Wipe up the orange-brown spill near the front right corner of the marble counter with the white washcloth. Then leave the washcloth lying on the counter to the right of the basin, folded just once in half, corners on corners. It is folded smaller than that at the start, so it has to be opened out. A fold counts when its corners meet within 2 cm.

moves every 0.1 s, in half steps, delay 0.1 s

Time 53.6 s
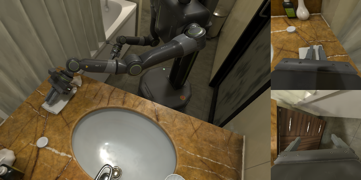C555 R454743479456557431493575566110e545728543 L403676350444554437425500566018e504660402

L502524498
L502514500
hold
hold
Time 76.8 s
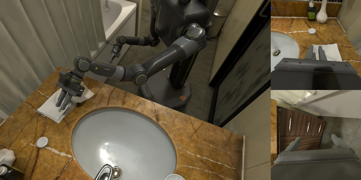C555 R454743479456557431493575566110e545728543 L425667344456557431416500554018e511672395

L551482593500508498500
L551484593502508498500
L552482591502508498500
L552482591503508496500
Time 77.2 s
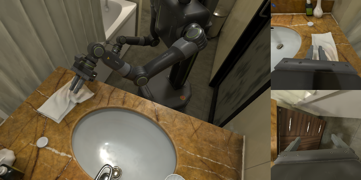C555 R454743479456557431493575566110e545728543 L436663364451558435420500560018e513683405

L549482587503508496500
L538486568502506498500
L527490550502504498500
L515496525
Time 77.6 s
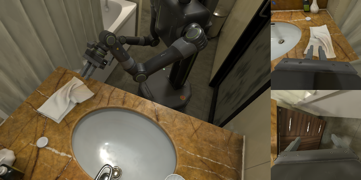C555 R454743479456557431493575566110e545728543 L445660379449560438423500564018e513687415

L507498507
hold
hold
hold
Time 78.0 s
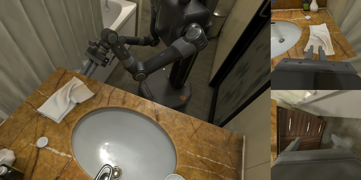C555 R454743479456557431494575566110e545728543 L445660380449560438423500564018e513687416

hold
L500498502
hold
hold
